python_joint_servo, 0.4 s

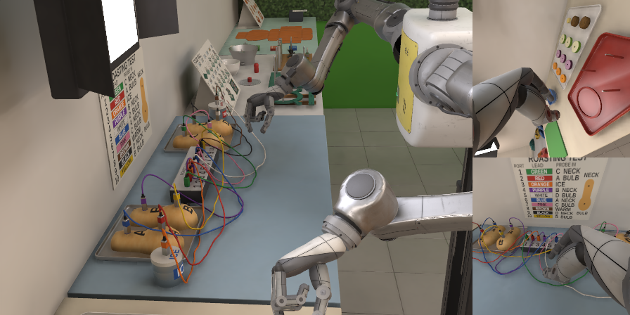R joints 54 89 -94 133 -5 -30 139, 518 -248 173, 10 56 -82, 98 -17 0, 12, tips 15 31 134, 16 71 136, 7 47 80, -11 43 71. L joints -49 76 21 129 12 -57 32, 370 672 201, 0 67 -74, -100 0 0, 12, tips 15 -30 134, 16 -71 135, 7 -47 80, -11 -44 72. Torso joints 806. Base. Camera 355 1358 801, 13 -90 -41, -99 -12 -5
right.servo_j([0.950, 1.553, -1.646, 2.316, -0.080, -0.517, 2.429])
right.gripper.move(0.012)
right.move_thumb(0.015, 0.031, 0.134)
right.move_index(0.016, 0.071, 0.136)
right.move_middle(0.007, 0.047, 0.080)
right.move_ring(-0.011, 0.043, 0.071)
left.servo_j([-0.864, 1.321, 0.358, 2.254, 0.208, -0.990, 0.555])
left.gripper.move(0.012)
left.move_thumb(0.015, -0.030, 0.134)
left.move_index(0.016, -0.071, 0.135)
left.move_middle(0.007, -0.047, 0.080)
left.move_ring(-0.011, -0.044, 0.072)
torso.move(0.806)
base.move(0.000, 0.000, 0.000)

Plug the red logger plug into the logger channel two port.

finish()
